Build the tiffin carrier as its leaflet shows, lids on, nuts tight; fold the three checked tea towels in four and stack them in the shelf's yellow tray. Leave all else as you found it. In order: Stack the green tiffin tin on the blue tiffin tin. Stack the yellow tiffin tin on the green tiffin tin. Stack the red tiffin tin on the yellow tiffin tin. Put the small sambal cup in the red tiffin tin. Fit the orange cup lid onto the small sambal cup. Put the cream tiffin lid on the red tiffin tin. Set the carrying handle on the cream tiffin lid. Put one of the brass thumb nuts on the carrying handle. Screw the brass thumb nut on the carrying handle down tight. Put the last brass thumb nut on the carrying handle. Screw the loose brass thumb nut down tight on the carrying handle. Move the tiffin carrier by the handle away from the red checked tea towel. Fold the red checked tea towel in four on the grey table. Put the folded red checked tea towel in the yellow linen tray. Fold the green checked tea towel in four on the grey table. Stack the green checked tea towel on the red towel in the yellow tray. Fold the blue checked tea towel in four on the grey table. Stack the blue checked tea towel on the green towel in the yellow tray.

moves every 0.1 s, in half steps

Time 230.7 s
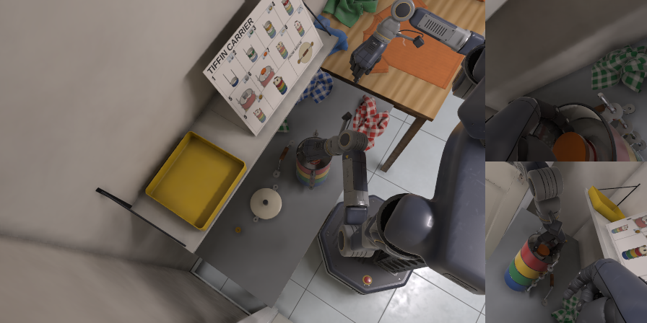C569 R564778425490599491425486435025t515520624i515574625m506544574r490540566l478539560e653750416 L522818371500600500597500476045t515486625i524427626m506426626r490458556l478458551e545780285

L501494499
L500494497
L500494497
L502496496
hold
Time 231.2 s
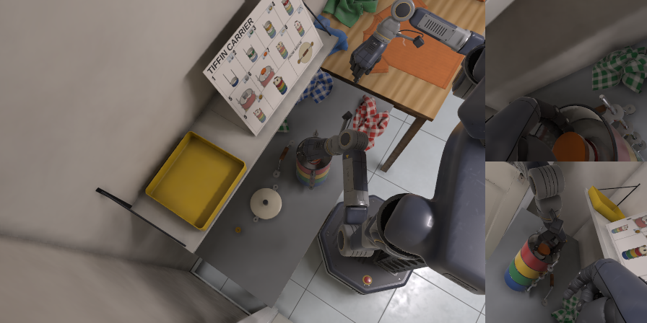C569 R564778425490599491425486435025t515520624i515574625m506544574r490540566l478539560e653750416 L522817371500600500597500476045t515486624i524427626m506426626r490457556l478458551e545779286

hold
L500498497
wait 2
L500502497
L500506497
L500508497
L502508496
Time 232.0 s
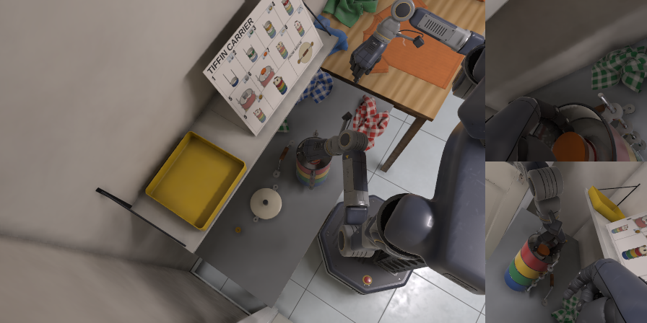C569 R564778425490599491425486435025t515520624i515574625m506544574r490540566l478539560e653750416 L522819371500600500597500476044t515486624i524427626m506426626r490457556l478458551e545780285

L502508496
L502508496
hold
L500500497
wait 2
Lt501488499i499506499m500506498
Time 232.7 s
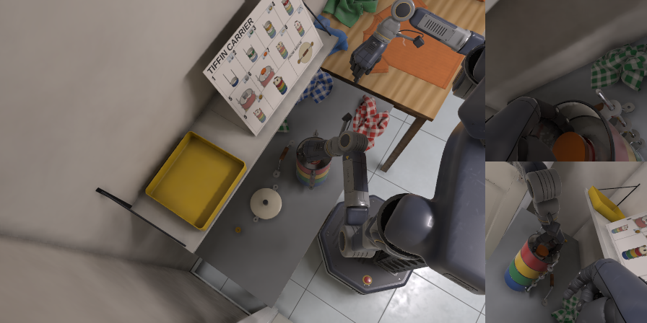C569 R565778425490599491425486435025t515520624i515574625m506544574r490540566l478539560e653750416 L522820370500600500597500476045t515486624i524427626m506426626r490457556l478458551e546780285

L500498497t499500500i500501500m500501500
Lt500501500i500498500m500499500
Lt500502500i500497500m500497500
Lt500503500i500496500m500496500
Lt500507500i500491500m500490500r500501502l500501501
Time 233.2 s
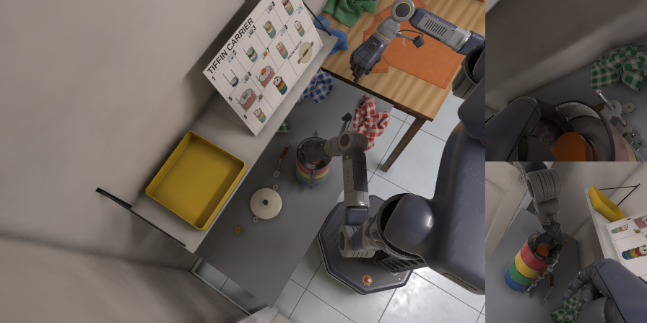C569 R564778425490599491425486435025t515520624i515574625m506544574r490540566l478539560e653750416 L522820370500600500597500476051t515489625i524424626m506423626r490457556l478458551e546780285

Lt500506500i500491500m500491500r500504504l501502505
Lt500502500r500501505l500501504
Lt500499500r500501503l501502504
Lt500498500m500499499r500499504l501501504
L500496497l501501504
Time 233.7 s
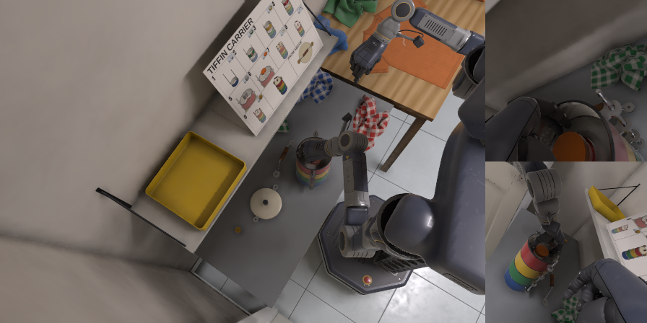C569 R565778425490599491425486435025t515520624i515574625m506544574r490540566l478539560e653750416 L522820370500600500597500476063t515493625i524415626m506415626r490459561l479461556e546780285

L500486497m500499499r500499503
L500472497m500500499r500501503l500500502
L500456497t500495500i500502500m500503500r500501502
L501442499t501489500i499505500m500506500r500501498l500499498
L500434497t500497500i500501500m500501501r500500501l501500500e472494520
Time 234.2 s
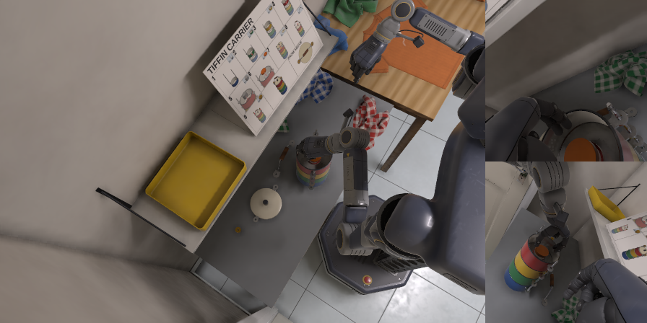C569 R564778425490599491425486435025t515520624i515574625m506544574r490540566l478539560e653750416 L522811371500600501597500476056t515488625i524417626m506417625r490459565l478461559e544779287

L496434490499502501500l500500501
L479450468499506501500t500505500i500499500
L462470446500510500500t500502500i500501500m500501500r500500501
L451488428500512500500m500501500
L446500422500514500500i500500499
